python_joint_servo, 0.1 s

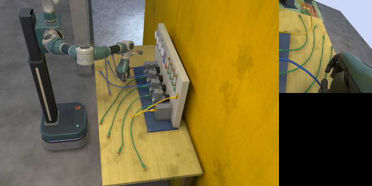R joints 112 52 -120 95 -98 110 -16, 518 -363 146, 16 -11 -98, -56 -83 0, 7, tips 18 31 106, 18 63 108, 7 44 74, -10 41 66, -22 39 60. Torso joints 624. Base. Camera 345 -1707 1295, 14 72 -68, 99 -15 5
arm.servo_j([1.963, 0.901, -2.089, 1.651, -1.707, 1.924, -0.271])
arm.gripper.move(0.007)
arm.move_thumb(0.018, 0.031, 0.106)
arm.move_index(0.018, 0.063, 0.108)
arm.move_middle(0.007, 0.044, 0.074)
arm.move_ring(-0.010, 0.041, 0.066)
arm.move_little(-0.022, 0.039, 0.060)
torso.move(0.624)
base.move(0.000, 0.000, 0.000)

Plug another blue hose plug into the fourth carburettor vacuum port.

arm.servo_j([1.931, 0.882, -2.109, 1.683, -1.560, 1.952, 0.031])
arm.move_thumb(0.018, 0.032, 0.106)
arm.move_little(-0.021, 0.039, 0.060)
